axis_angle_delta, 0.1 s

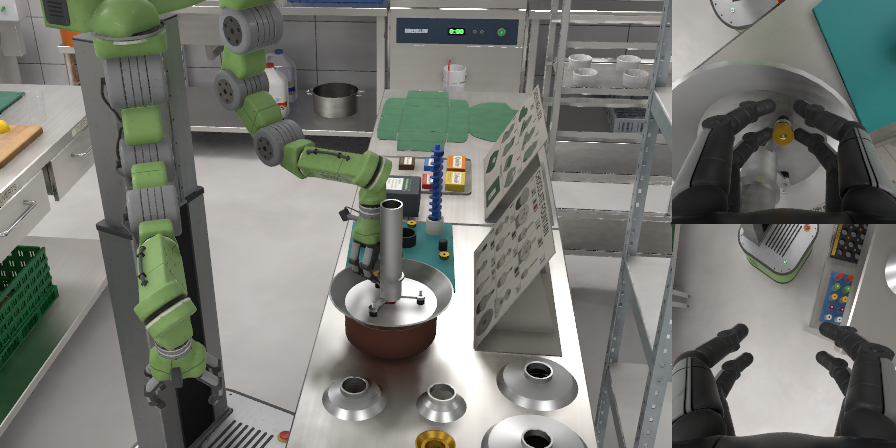R 378 -493 177, -19 28 -94, 82 58 1, 75, tips 18 -45 147, 18 45 147, -18 45 146, -18 -45 147. L 449 90 125, 0 0 -100, 19 98 0, 17, tips 18 16 146, 18 -17 146, -18 -19 147, -18 19 146. Base. Camera 1198 -1354 1149, -44 76 -48, 87 49 -3

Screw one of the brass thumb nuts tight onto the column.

right position: 0.0 0.0 0.0; gripper: 7.5; thumb: 0.0 0.0 0.0; index: 0.0 0.0 0.0; middle: 0.0 0.0 0.0; ring: 0.0 0.0 0.0
left position: 0.2 0.4 0.0; rotation: 0.00 0.01 -1.00 15.7; gripper: 0.0; thumb: 0.0 -2.4 -1.4; index: 0.0 3.5 -2.1; middle: 0.0 3.8 -2.3; ring: 0.0 -3.8 -2.2
base: 0.0 0.0 0.0
